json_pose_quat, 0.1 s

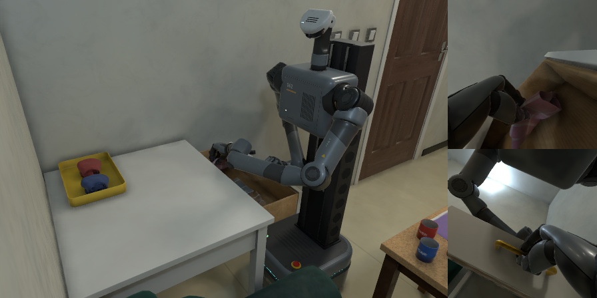R 211 -78 695, 94 27 -18, 19 -1 98, 0, tips 17 44 121, 24 54 124, 6 47 123, -13 47 120. L 378 -251 728, 19 -41 -89, 1 91 -42, 0, tips 17 -37 125, 24 -53 126, 6 -52 126, -13 -47 121. Base. Camera 1042 924 1477, -46 -76 -46, -86 51 0
{"right": {"position": [0.211, -0.078, 0.695], "rotation": [0.369, 0.480, 0.599, 0.524], "gripper": 0.000, "thumb": [0.017, 0.044, 0.121], "index": [0.024, 0.054, 0.124], "middle": [0.006, 0.047, 0.123], "ring": [-0.013, 0.047, 0.120]}, "left": {"position": [0.378, -0.251, 0.728], "rotation": [0.094, -0.016, 0.973, -0.212], "gripper": 0.000, "thumb": [0.017, -0.037, 0.125], "index": [0.024, -0.053, 0.126], "middle": [0.006, -0.052, 0.126], "ring": [-0.013, -0.047, 0.121]}, "base": [0.000, 0.000, 0.000]}

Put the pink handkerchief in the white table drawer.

{"right": {"position": [0.210, -0.078, 0.697], "rotation": [0.369, 0.480, 0.600, 0.523], "thumb": [0.021, 0.070, 0.108], "index": [0.023, 0.038, 0.116], "middle": [0.006, 0.041, 0.120], "ring": [-0.013, 0.046, 0.119]}, "left": {"position": [0.378, -0.239, 0.719], "rotation": [0.094, -0.015, 0.976, -0.194], "thumb": [0.019, -0.060, 0.116], "index": [0.023, -0.037, 0.120], "middle": [0.006, -0.044, 0.122], "ring": [-0.012, -0.047, 0.121]}}
